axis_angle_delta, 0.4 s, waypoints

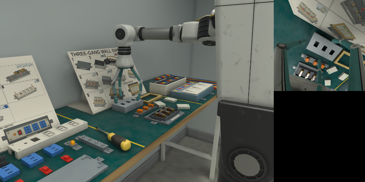R 589 -390 54, 0 0 -100, -2 -100 0, 104, tips 0 -58 199, 50 29 199, -51 29 200. Base. Camera -28 354 359, 57 -77 -27, -80 -59 1

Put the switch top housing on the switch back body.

position: -0.1 0.0 -3.0; gripper: 10.5; thumb: 0.0 0.0 0.0; index: 0.0 0.0 0.0; middle: 0.0 0.0 0.0
base: 0.0 0.0 0.0
